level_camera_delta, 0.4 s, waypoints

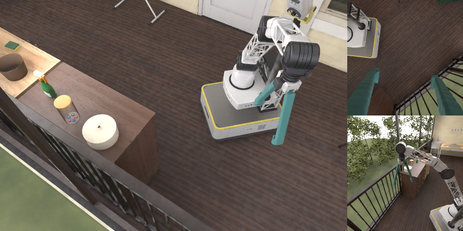R 413 1061 669, 0 100 0, 20 0 -98, 190. Camera 2296, -1 83 55, 100 2 0

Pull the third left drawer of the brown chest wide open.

R490504506500500500460
